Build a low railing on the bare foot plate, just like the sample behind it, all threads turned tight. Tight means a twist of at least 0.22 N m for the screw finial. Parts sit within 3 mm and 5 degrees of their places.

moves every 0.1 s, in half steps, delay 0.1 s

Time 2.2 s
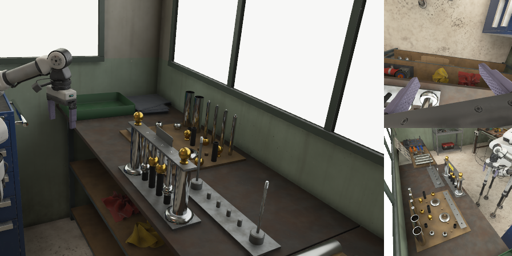C521 R396630571501600500420500561110e316616569

hold
R500498500
R500490500e500490500
R500480500e500480500
R500472500e500470500
R500464500e500464500
R500456500e502458500
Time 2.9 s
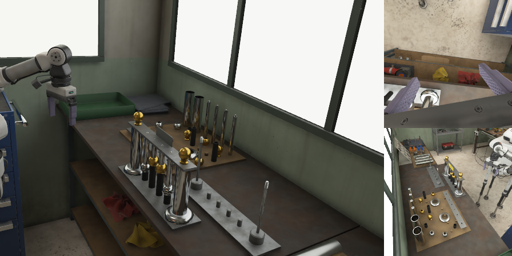C521 R396626571501600500420500561110e316612569

R500448500e504454499
R500452500e502456498
R500458500e500460500
R500462500e500460500
R500460500e500460500
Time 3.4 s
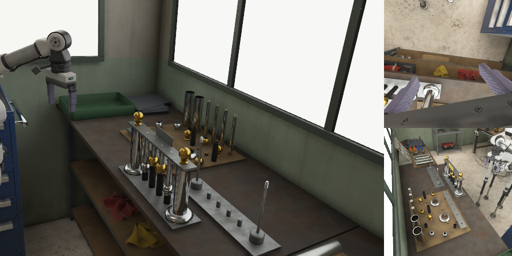C521 R396614571501600500420500561110e316601569

R500460500e500460500
R500458500e500460500
R500460500e500460500
R500462500e500460500
R500464500e498460502
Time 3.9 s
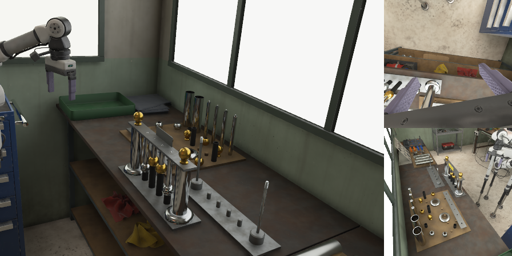C521 R396603571501600500420500561110e317590569

R500460500e500458502
R500456500e500456500
R500458500e500458500
R500458500e500458500
R500456500e500458500
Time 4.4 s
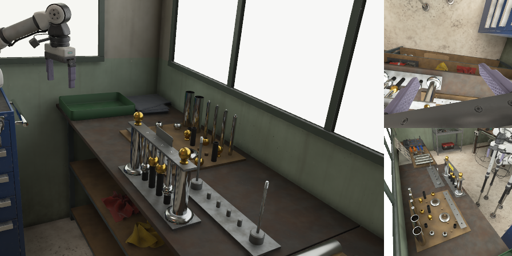C521 R396592571501600500420500561110e316579569

R500456500e500456500
R500456500e500456500
R500458500e500456500
R500458500e500458500
R500458500e500458500
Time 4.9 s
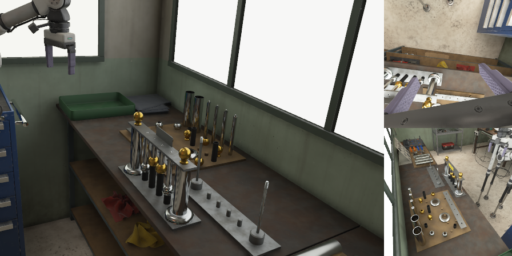C521 R396580571501600500420500561110e316567569

R500458500e500458500
R500458500e500458500
R500462500e498460500
R500470500e496464501
R500480500e496472501
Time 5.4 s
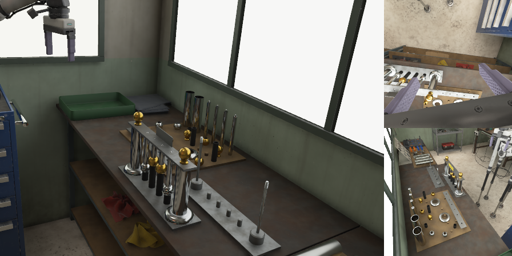C521 R396569571501600500420500561110e316556569

R500488500
hold
hold
hold
hold
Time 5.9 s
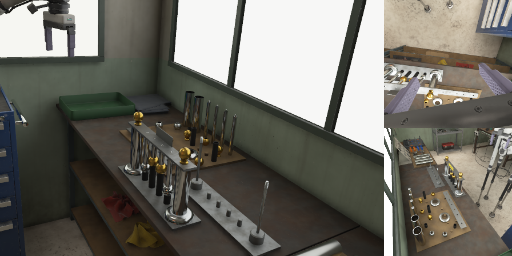C521 R396567571501600500420500561110e316552569

B502499499
B509497496
B519494491
B530490487
B540486483
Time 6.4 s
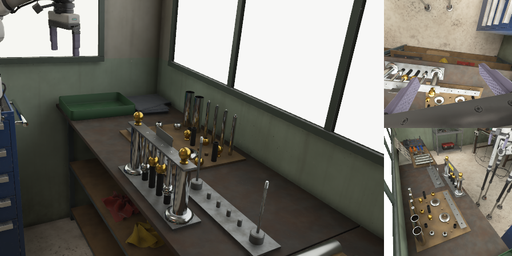C521 R402566572501600501421500562110e320552571

B548483479
B554481476
B559479474
B562477472
B564476471
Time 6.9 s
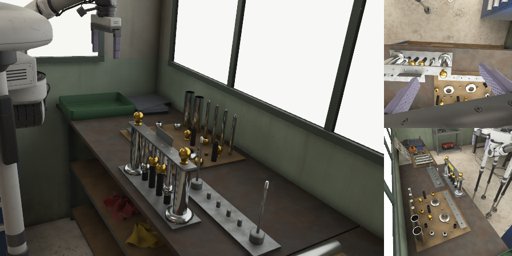C521 R437567581501600500427500568110e353552585

B564476471
B563477472
B560479473
B555481475
B548483478
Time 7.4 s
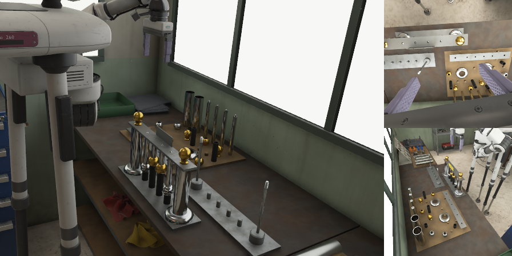C521 R480567586501600500434500576110e397552600

B540486482
B532489486
B522492490
B512496495
hold
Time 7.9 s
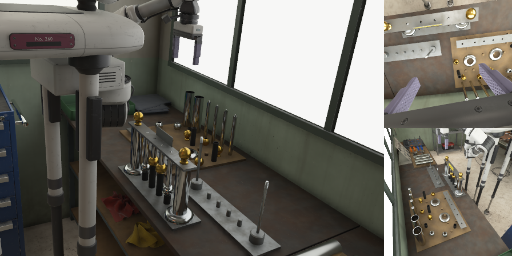C521 R503567587501600500439500579110e424552606

hold
hold
hold
hold
hold
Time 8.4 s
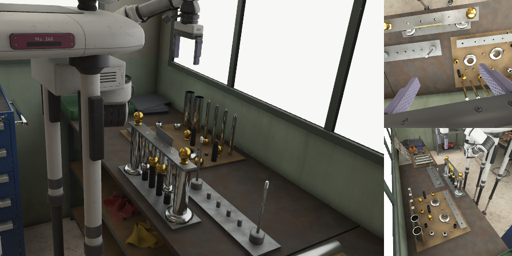C521 R502567587501600500439500579110e424552606

hold
R517518517498488502460
R536538537497474504460
R544546547497466504460
R545546545497464504500
R543546542496464501460e520498504
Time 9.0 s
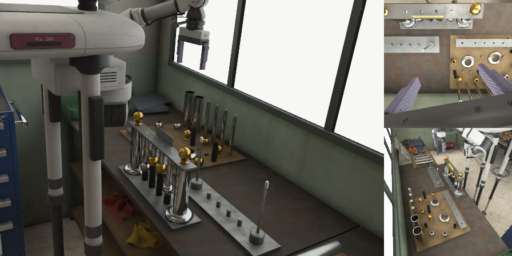C521 R508573594499600498427500569101e427553607

R543546544496462501460
R545546545496462501472
R545546545495464503500
R545544545496464501500
R545544545496464501500e538538523
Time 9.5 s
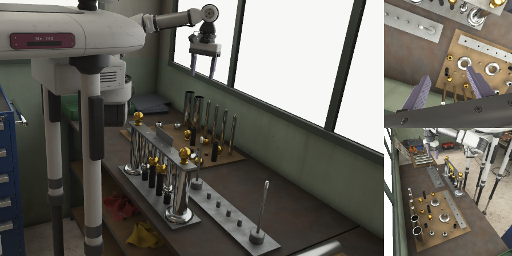C521 R520585605497600493408500540059e435554609

R545546543496462501500e540542526
R547548543496462501500
R545546543496464499500
R545544543494464499500
R547544545494464499500
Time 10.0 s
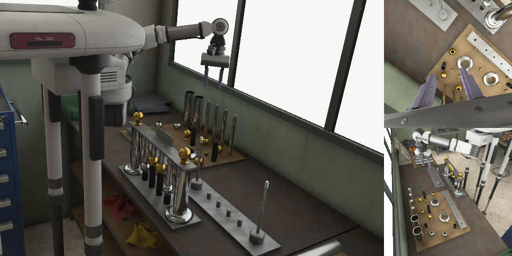C521 R532597617499599488400500507044e445562614

R547546545496462499500
R547546545496462499500
R547546545496464497500
R547546545494464497500
R547546545494464497500
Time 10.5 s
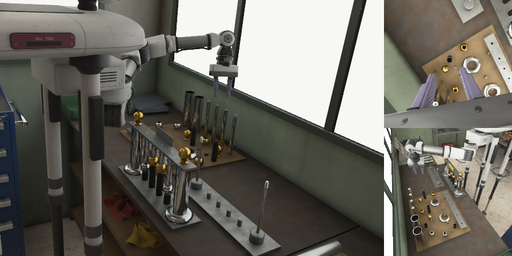C521 R545609629505598483404500473044e455569617

R547546545496462497500
R547546545496462497500
R547544545496464497500
R547544545497464495500
R543542542497466495500
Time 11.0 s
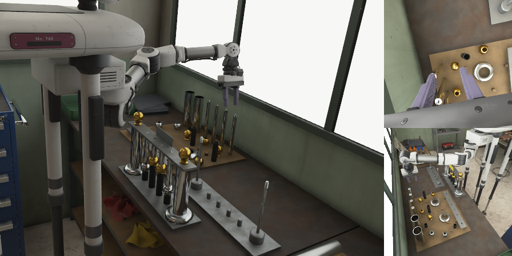C521 R557622641513597481418500442044e466577617

R536536535496472497500
R523520520500484498500
R509508508
hold
hold
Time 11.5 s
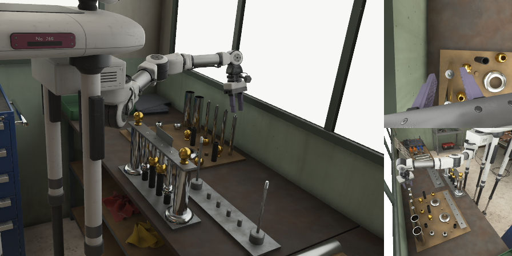C521 R565629648519597483432500427044e473582616

R498524498
R499548496
R498558498
R500552500
R500542498
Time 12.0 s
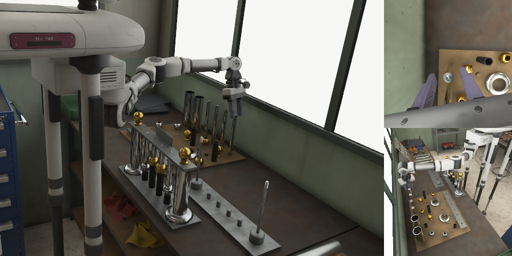C521 R564637648519597483431501427044e472585617

R500530498
R500516500
hold
R500500500
hold
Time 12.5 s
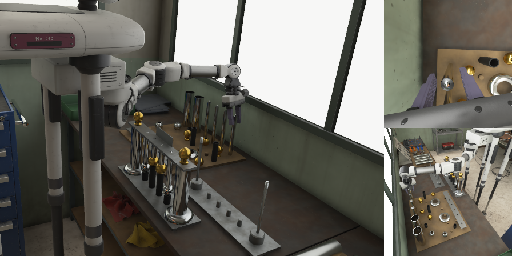C521 R564644648519597483431501427044e471589618

R500500500498500500460
R500500500498500500460
R500500500500500500460
R500500500500500500460
R500500500500500500473
hold
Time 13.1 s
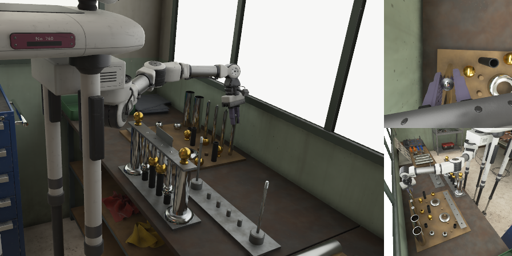C521 R564644648519597483431500427018e471589618

R500496500
R500474500
R501448496
R500424480500498500500
R498418455
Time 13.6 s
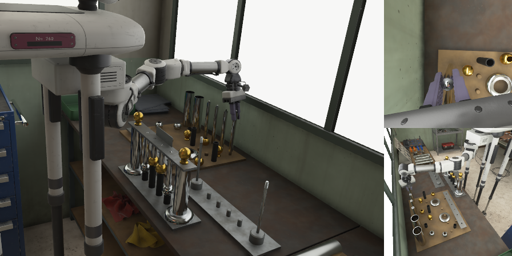C521 R564637647519597482431500427018e472587618

R498438424500498500500e466450498
R498466402500496500500
R498486390
R498494388500498500500
R498496388500498500500
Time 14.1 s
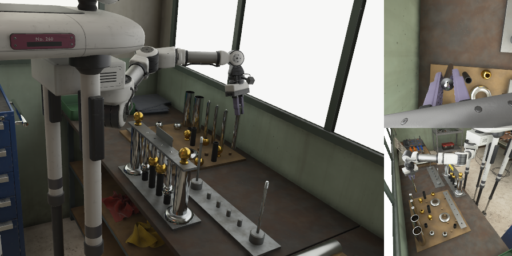C521 R564625624520597484433501425018e464575617

R498496388498496500500
R498496388
R498496388e503490496
R498494388500498500500e513502498
R498496388500496500500
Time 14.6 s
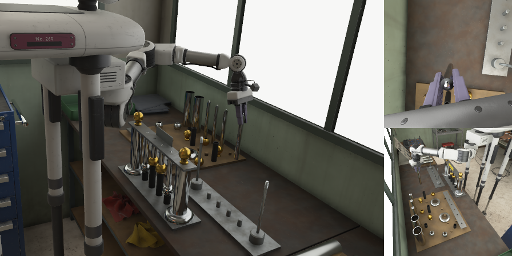C521 R564625595521596484435501424018e461570616

R498496388e525500494
R498496388500498500500e533510496
R500496388
R500496390500496502500
R498494390e552504485
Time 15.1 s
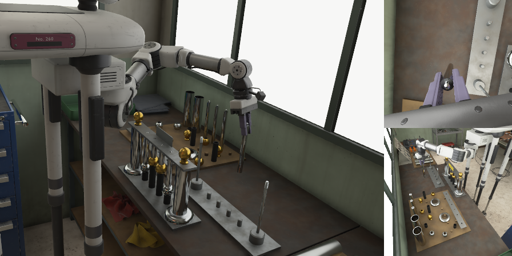C521 R563624565521597484437501422018e468570615

R498496388498498500500e556510484
R498498390498498500500e557500476
R498496390500496500500e566508473
R498500388e573512467
R500508390500498500500
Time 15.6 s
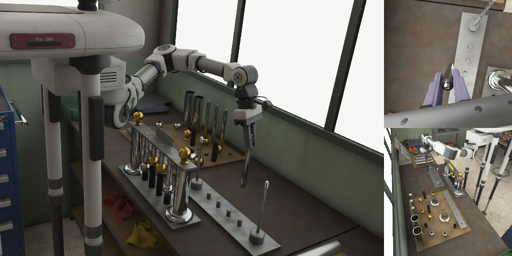C521 R563623535521597485440501420018e483571609

R498524398500498500500
R499536408
R499540429498498500500
R500532447
R499518471
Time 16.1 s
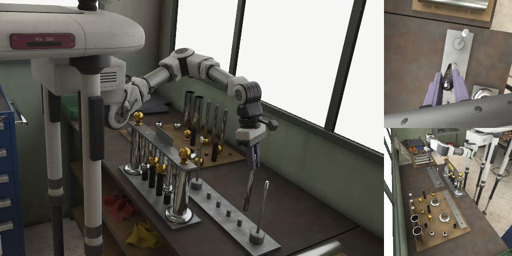C521 R562631511521596485441500419018e500570598

hold
R500498500
hold
hold
hold
R489504506
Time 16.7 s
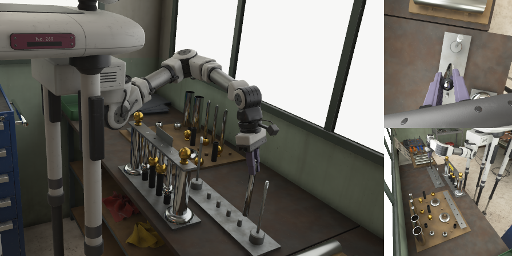C521 R562632508522596484441500419018e502571596

R480512511500498498500
R482518511
R486520508
R493524503
R498528502
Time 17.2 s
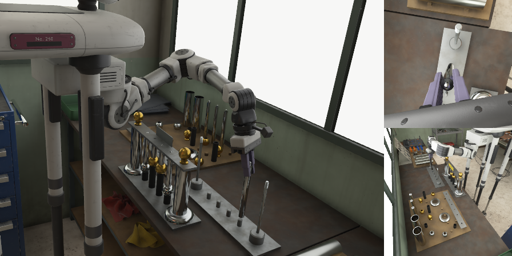C521 R559636510523596485442501419018e500571598

R500530500
R500530502
R500524500
R500516500
hold
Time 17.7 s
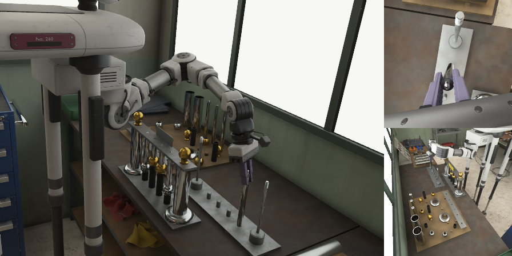C521 R559643511523596484442500419018e501575599

hold
R500502500500500500526
hold
hold
hold
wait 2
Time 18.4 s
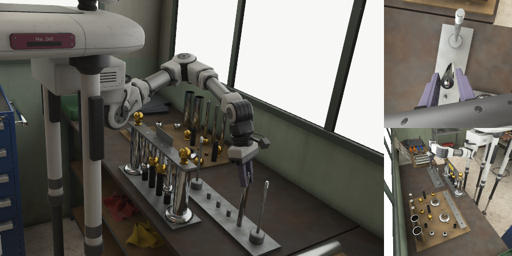C521 R559644511523596485442500419036e501575598

R500492500
R500462500
R499428504
R498410520498492498500e470470511
R497412540497484495500e462498528
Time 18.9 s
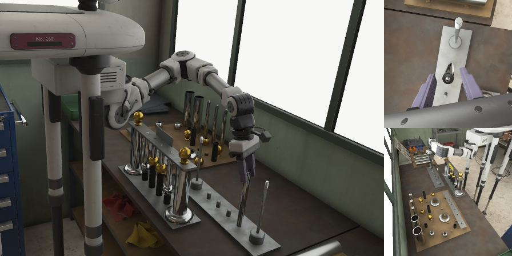C521 R559636511523596484442501419044e499572598

R491440570497478495500e443512546
R487474595497476495500e423516555
R482502607497474493500
R480518608497474493500
R478526608497476493500
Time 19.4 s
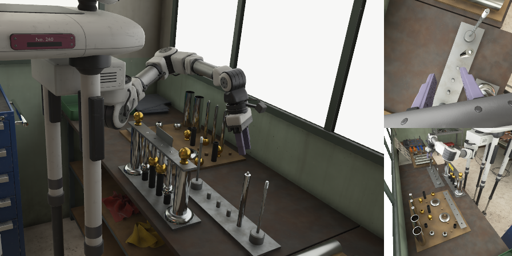C521 R556624530530594487459500409044e482573610

R477526606497476493500
R473526605499474492500
R472526607499474492500
R470526606499476494500
R466524606499476494500
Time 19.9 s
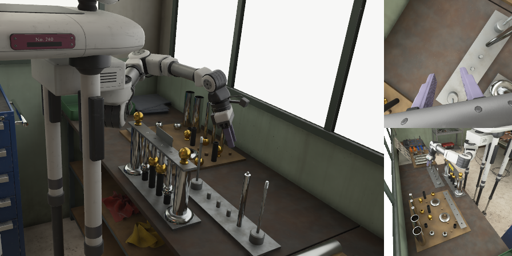C521 R549631559539592493481500402044e455580620

R465524603499474492500
R463524603499474492500
R461524603501474492500
R459526602501474492500
R455526600501476492500
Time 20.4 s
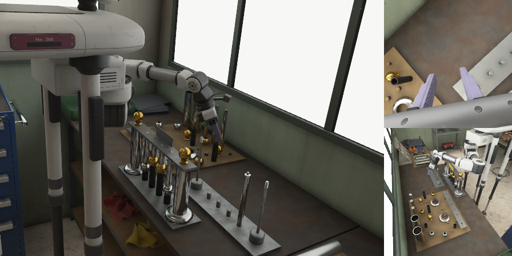C521 R540637587546589502504500400044e428588620

R453524601501476494500
R451524601501474494500
R449524598503474492500
R445524598503474492500
R444524595503474492500
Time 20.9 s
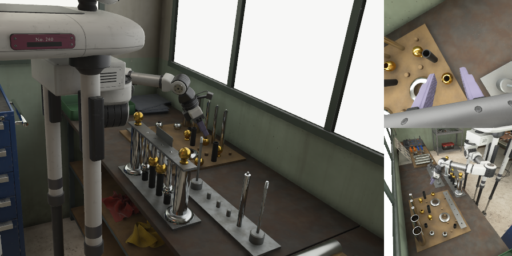C521 R527644614550585514526500404044e407596614

R442524595503474492500
R440524595503476492500
R438524594503476494500
R436524592503474494500
R433526589505474493500
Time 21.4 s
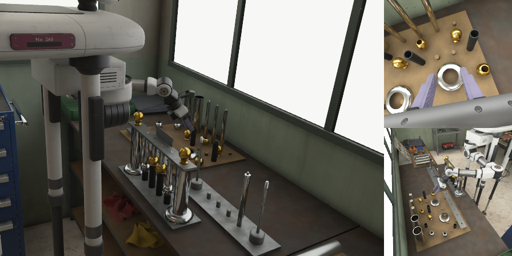C521 R511650640551581528548500412044e392603605

R431524589505474493500
R429524587505474495500
R428524584505474495500
R426524584505476495500
R422524583507476495500
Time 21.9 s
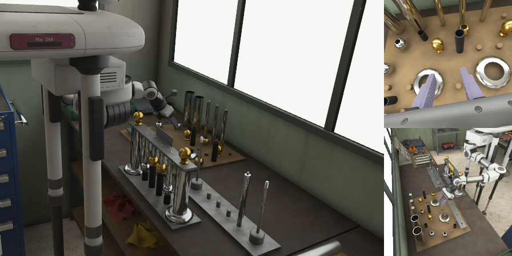C521 R493657663547577543567500426044e383610598

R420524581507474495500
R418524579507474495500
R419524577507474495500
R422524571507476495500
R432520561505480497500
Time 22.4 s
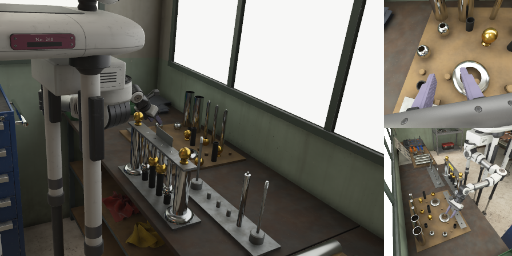C521 R471663684539572557582500443044e379617592

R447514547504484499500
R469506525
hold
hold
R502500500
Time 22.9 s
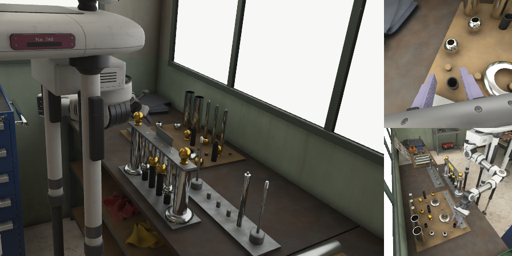C521 R460667694534570563588500452044e378621590

hold
R502500498
R510500488
R520500477
R523500472
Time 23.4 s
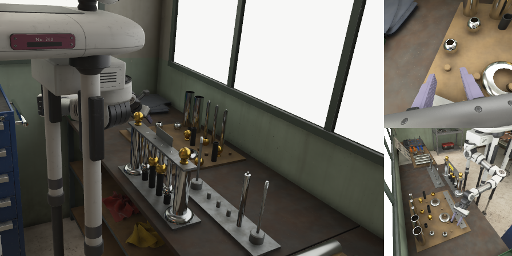C521 R461667694534570563588501452044e378621590

R519500475
R511500486
hold
hold
R505500497500486500492
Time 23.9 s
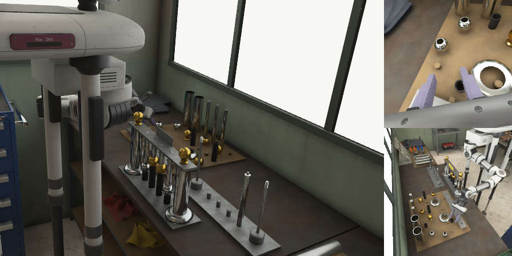C521 R465667689534570563588500453044e378622589

R507498493500472500500
R507498493500466500500e516518511
R503498494500464500500
R501498494500464500500
R501498494500464500500
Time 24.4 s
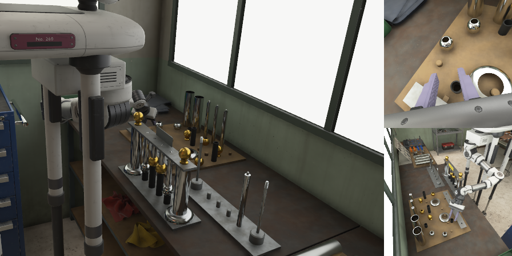C521 R466666687519570569596500474036e382626592

R501498494500462500500
R501498494500462500500
R501498492500464500500
R501498492500464502500
R501498492500464502500e539502530
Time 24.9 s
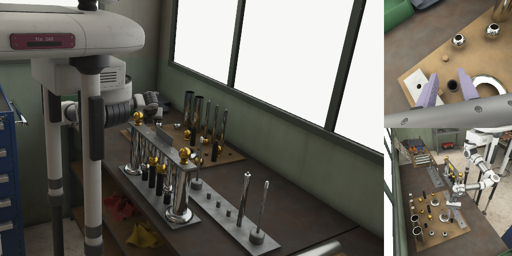C521 R466666686495570571600499507036e390631598

R503500492500466500500e535488531
R501498494500480500500e521486520
hold
hold
R500500500500500500500
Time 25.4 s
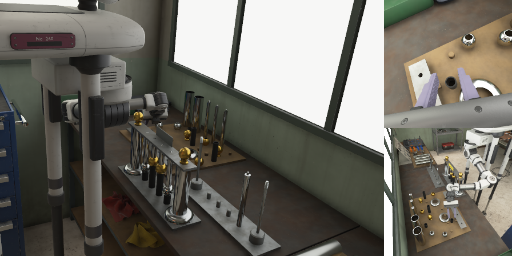C521 R466665684480570569596500529036e397629603

R500506500
R502528502e499484506
R500552502e499484506
R498554502
R500542500
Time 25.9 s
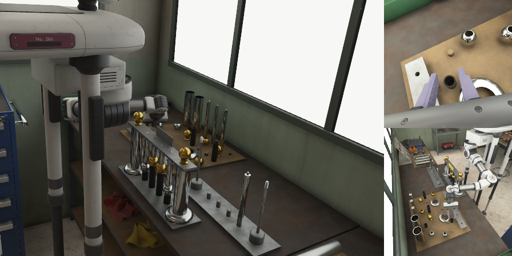C521 R467671684479570569596500529036e397627604

R500522500
hold
hold
hold
R500500500500500500464
hold
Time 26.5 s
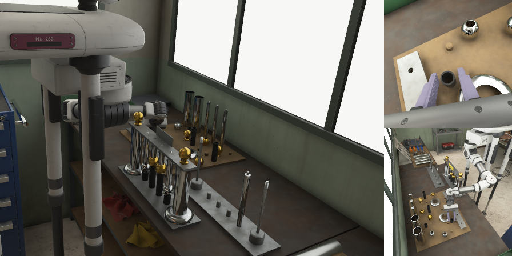C521 R466676684479570569596500529036e397629603

hold
hold
hold
hold
R500490500
R500470500
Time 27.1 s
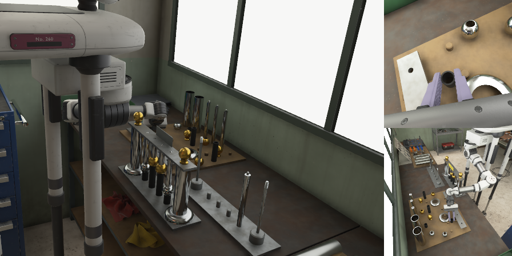C521 R466676684479570569596500529024e397629603

R507444493498502500500
R521422484498508500500
R544422469498512500500
R566444451496514499500
R581466438496516499500
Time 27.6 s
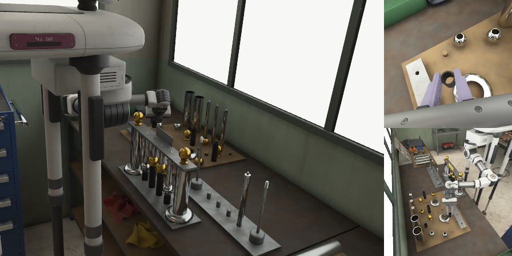C521 R473660679484571569597500523024e397623605

R584476432496518499500e536482525
R584480428494516499500e539458532
R583480426494516499500e541462530
R579480423496516501500e545456531
R577480423496518501500e548452529
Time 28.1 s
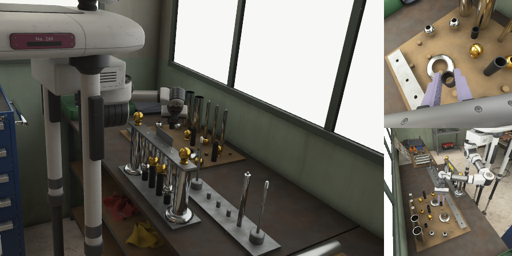C521 R495654660495574567600500508024e406616612

R575480422496518499500e552460526
R576480420494516499500e558454525
R574482416494516499500e567460522
R571480413496516501500e569454521
R567480413496516501500
